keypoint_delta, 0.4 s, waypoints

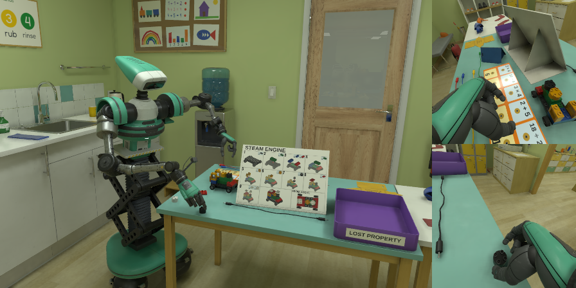R -60 616 1393, 42 88 21, 43 1 -90, 30, tips 15 16 124, 15 78 125, 6 44 74, -10 40 66, -22 39 59. L 73 503 1847, -13 91 -40, -96 -1 29, 28, tips 14 -17 124, 15 -76 126, 6 -43 74, -10 -40 66, -21 -39 60. Base. Camera 655, 0 23 97, 100 -1 0

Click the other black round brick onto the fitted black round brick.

R499521500498500503502499495t500500500i500500500m500500500r500500500l501500500 L500499499496502504504502500t500500500i500500500m500499499r500500500l500500500 B500501500
